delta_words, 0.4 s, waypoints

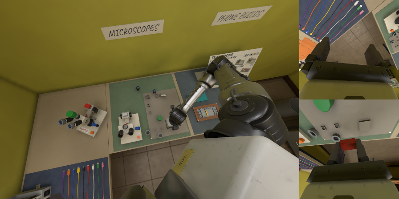R 146 765 103, -6 99 -15, 98 9 18, 35. L -367 503 -237, 0 100 0, 64 0 77, 94. Base. Head -50 69. Camera 1646, 0 93 36, 100 0 0

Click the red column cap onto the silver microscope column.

R left 147 up 56 away 30 tipnear 2 tipright 3 close 34 L right 0 E500500
